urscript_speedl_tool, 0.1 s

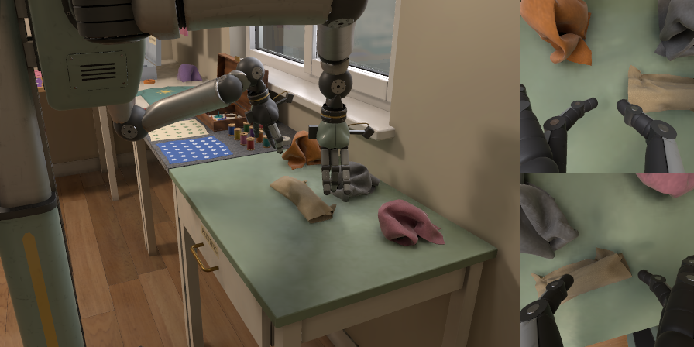R 169 465 1076, 0 100 2, 1 2 -100, 91, tips 0 -57 145, 23 100 132, 0 51 147, -23 100 132. L 42 463 1300, 31 94 12, 33 2 -94, 26, tips 0 23 145, 23 -103 129, 0 -21 147, -23 -102 129. Base. Camera 1327, 0 39 92, 100 1 0

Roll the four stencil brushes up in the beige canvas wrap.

speedl(in_tool([0.008, -0.019, 0.022, -0.01, 0.02, -0.45]), a=5) # right
rq_move(98) # right
set_thumb([0.000, 0.013, 0.002]) # right
set_index([0.000, 0.000, 0.000]) # right
set_middle([0.000, 0.020, 0.002]) # right
set_ring([0.000, 0.000, 0.000]) # right
speedl(in_tool([0.040, 0.061, 0.044, 0.05, -0.22, 0.13]), a=5) # left
rq_move(202) # left
set_thumb([0.000, 0.000, 0.000]) # left
set_index([0.000, 0.000, 0.000]) # left
set_middle([0.000, 0.000, 0.000]) # left
set_ring([0.000, 0.000, 0.000]) # left
set_base([0.000, 0.000, 0.00])
